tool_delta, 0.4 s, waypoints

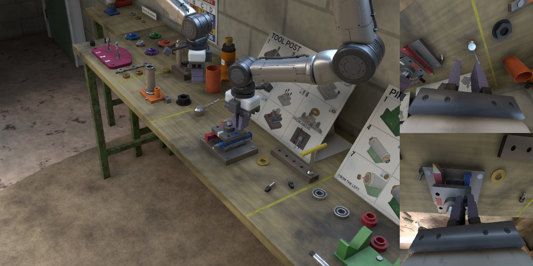R 120 715 1143, 0 100 0, 73 0 -69, 9. L -12 654 1350, 0 100 0, 6 0 100, 24. Base. Camera 818, 0 55 84, 100 1 0

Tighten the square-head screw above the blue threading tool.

R499501500500500582497 L500500500 B500500500
